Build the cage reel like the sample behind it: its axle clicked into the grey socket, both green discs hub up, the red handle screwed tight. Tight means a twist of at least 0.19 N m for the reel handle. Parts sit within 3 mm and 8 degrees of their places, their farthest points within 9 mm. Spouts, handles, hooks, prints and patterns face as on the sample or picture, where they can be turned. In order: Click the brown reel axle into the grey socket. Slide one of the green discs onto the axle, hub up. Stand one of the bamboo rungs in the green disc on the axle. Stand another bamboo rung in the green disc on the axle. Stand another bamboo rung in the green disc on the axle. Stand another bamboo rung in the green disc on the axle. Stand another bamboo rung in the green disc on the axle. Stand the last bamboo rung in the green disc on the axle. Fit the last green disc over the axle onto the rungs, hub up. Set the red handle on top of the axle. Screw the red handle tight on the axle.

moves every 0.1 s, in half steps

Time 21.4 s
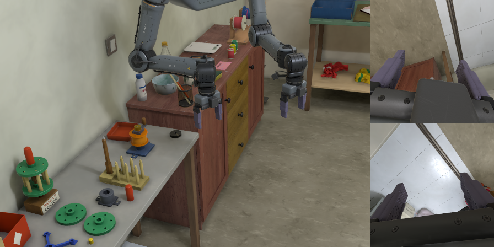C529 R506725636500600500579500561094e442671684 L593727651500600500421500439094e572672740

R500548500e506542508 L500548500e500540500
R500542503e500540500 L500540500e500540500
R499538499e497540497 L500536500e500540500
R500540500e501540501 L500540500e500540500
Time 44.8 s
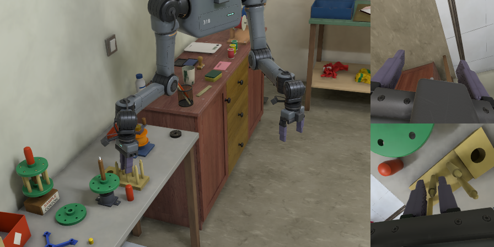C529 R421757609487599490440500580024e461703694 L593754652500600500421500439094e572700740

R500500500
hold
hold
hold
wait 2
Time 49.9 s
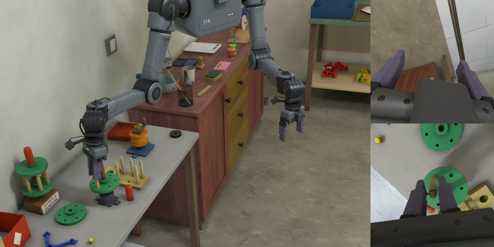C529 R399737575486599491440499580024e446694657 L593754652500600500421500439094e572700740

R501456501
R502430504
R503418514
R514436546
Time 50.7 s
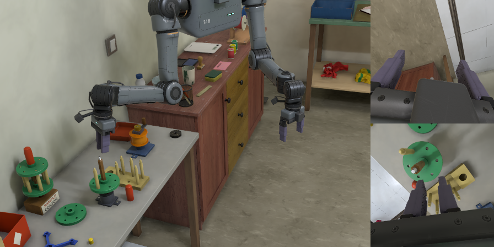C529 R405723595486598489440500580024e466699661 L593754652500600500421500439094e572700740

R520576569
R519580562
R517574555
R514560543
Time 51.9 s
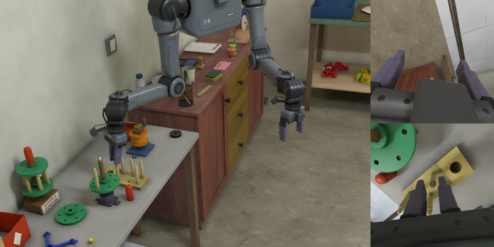C529 R411749613486598490439500579024e468703687 L593754652500600500421500439094e572700740

R500544500
R500538500
R500528500
R500514500
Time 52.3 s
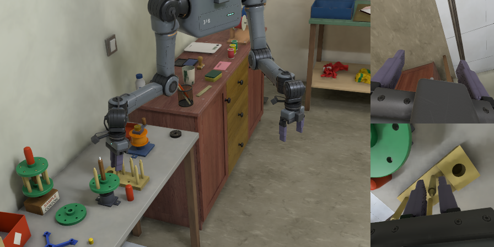C529 R411757613486598490439500579024e461703693 L593754652500600500421500439094e572700740

hold
R500500500
R500500500500500500476
hold
R500500500
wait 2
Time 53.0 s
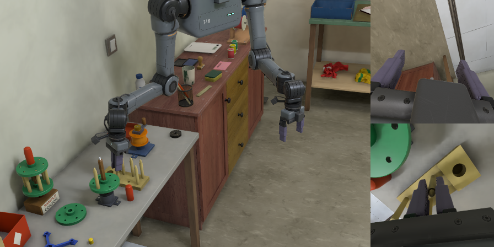C529 R411757613486598489439500579012e461703693 L593754652500600500421500439094e572700740

hold
hold
hold
R500490500
R500474500
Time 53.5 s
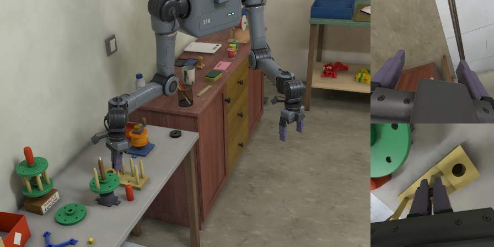C529 R411756613486598489439500579011e462703693 L593754652500600500421500439094e572700740

R501450499
R500428497
R494416492
R484414479
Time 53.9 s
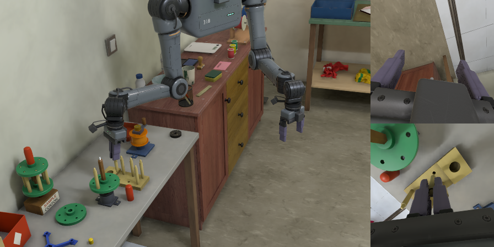C529 R411742612486598489439500579011e473703681 L593754652500600500421500439094e572700740

R468426461
R453448442
R446472429
R441488425
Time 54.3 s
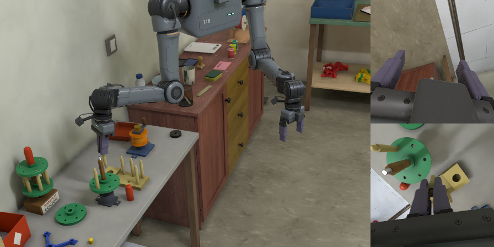C529 R401730600486599490439500579011e466700665 L593754652500600500421500439094e572700740

R449498426
R461502427
R480508443
R495520468
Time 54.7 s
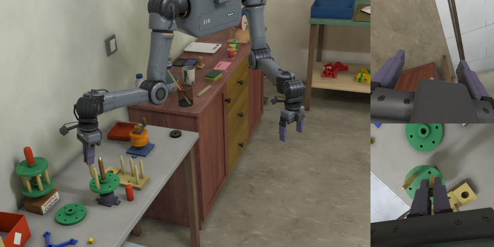C529 R393730586486599490439499579011e451695658 L593754652500600500421500439094e572700740

R504524490
R503514500
hold
hold
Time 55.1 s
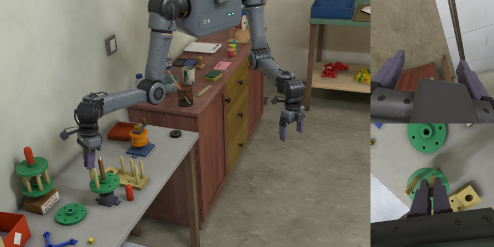C529 R393733584486598490439500579011e449695659 L593754652500600500421500439094e572700740

hold
R500508500500500497500
R500514497500500494500
R500516497
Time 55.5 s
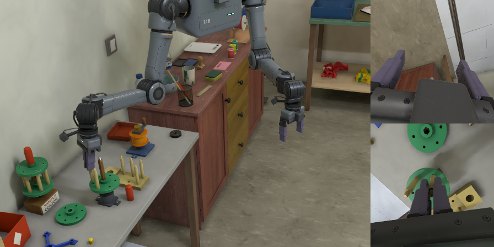C529 R393735584488599489439501579011e449695658 L593754652500600500421500439094e572700740

R500518500
R502522504
R506526506
R507528507
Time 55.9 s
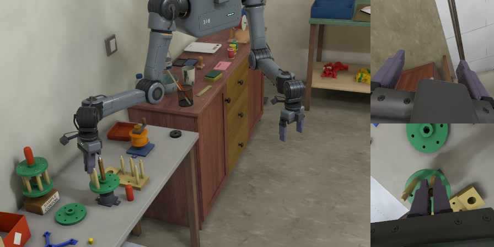C529 R393738584488599489439501579011e448696660 L593754651500600500421500439094e572699740

R510532510
R510534510
hold
hold
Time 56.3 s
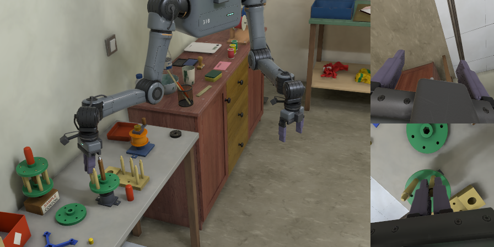C529 R393738584488599489440501580011e448696661 L592754651500600500421500439094e572699740

R506518506
R501504501501500499513
R500502500
R500500500499500499500
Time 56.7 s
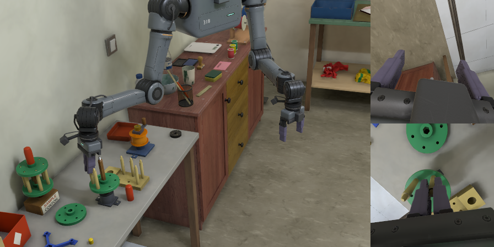C529 R393738584488599489440501580012e447696660 L593754652500600500421500439094e572700740

hold
hold
hold
R500498500
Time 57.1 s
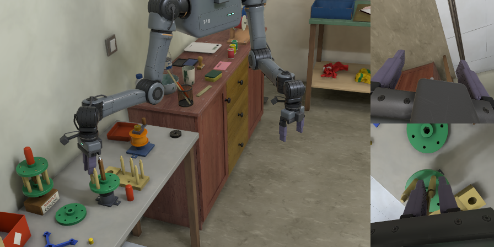C529 R393738584488599488440502580024e448696660 L593754652500600500421500439094e572700740

R500482500
R500462500
R501438499
R509424503501500501500
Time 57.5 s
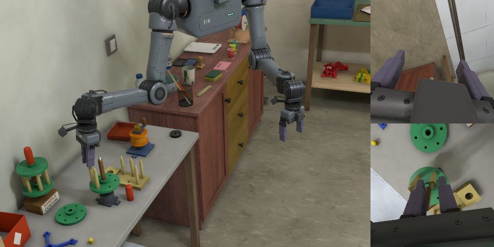C529 R393727584488599488440502580024e451695656 L593754652500600500421500439094e572700740

R532434516e546500480
R559456531e564510503
R576484542
R580508543
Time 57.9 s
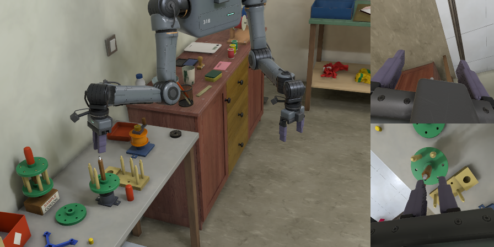C529 R406719591487599488440502580024e464696656 L593754652500600500421500439094e572699740

R577532540
R572550538
R565564534
R559570531501500501500
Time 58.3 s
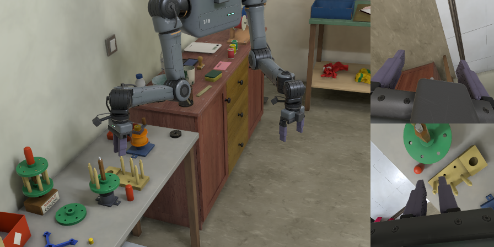C529 R422731599487599489440501580024e475701670 L593754652500600500421500439094e572699740

R553568528
R546564524
R536550517
R524532512
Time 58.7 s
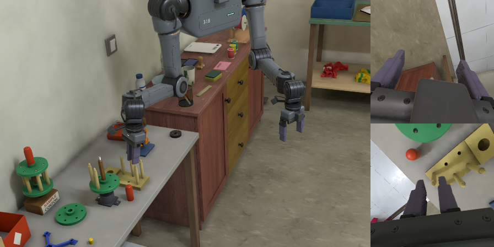C529 R431743604486598490440500580024e472703686 L593754652500600500421500439094e572699740

R511514505
hold
R500500500
hold
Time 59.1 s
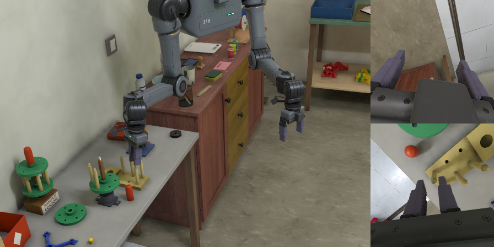C529 R432745604487599489440500580024e471703688 L593754652500600500421500439094e572699740

R500502500
R499514499
R497528500
R497540500
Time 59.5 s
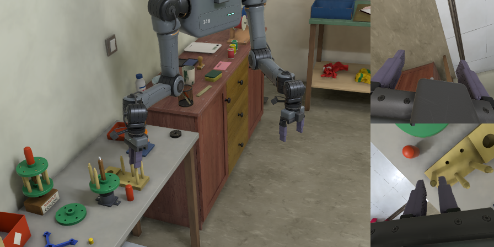C529 R432748604486599489440500580024e468703690 L593754651500600500421500439094e572699740

R499546501
R500538500
R500528500
R500514500
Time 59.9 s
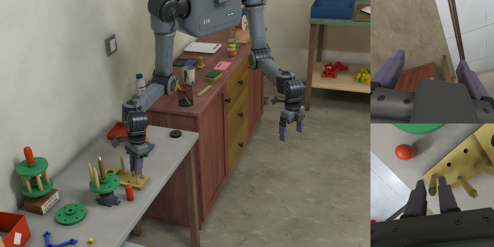C529 R431757604486599490440500580024e459702693 L593754652500600500421500439094e572699740

hold
hold
R501500499500500500476
hold
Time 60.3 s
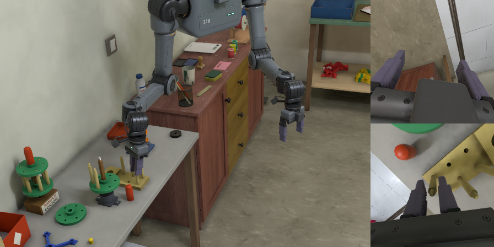C529 R432757604486599489440500580024e459702693 L593754652500600500421500439094e572699740

hold
hold
hold
hold
R500498500
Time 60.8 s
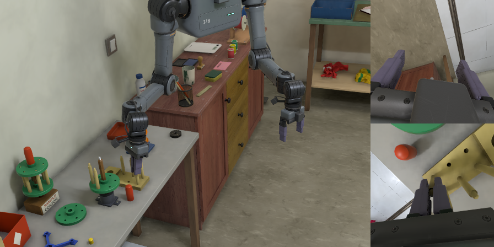C529 R431757604486599489440500580011e459702693 L593754652500600500421500439094e572699740

R500482500
R500464500
R501440499
R497422497
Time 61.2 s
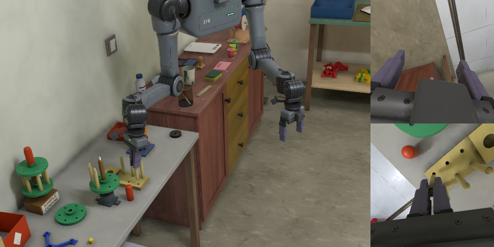C529 R431746604487598489440501580011e467703690 L593754652500600500421500439094e572699740

R488416486
R478418474
R462436453
R450458436
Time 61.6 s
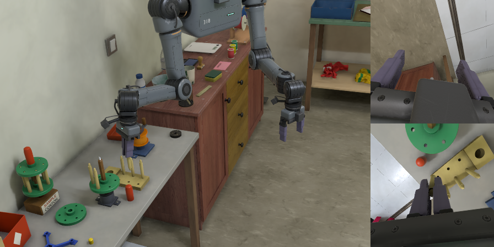C529 R427732598487599489439501580011e476701675 L593754652500600500421500439094e572699740

R442478428
R440494427
R444502431
R453504439
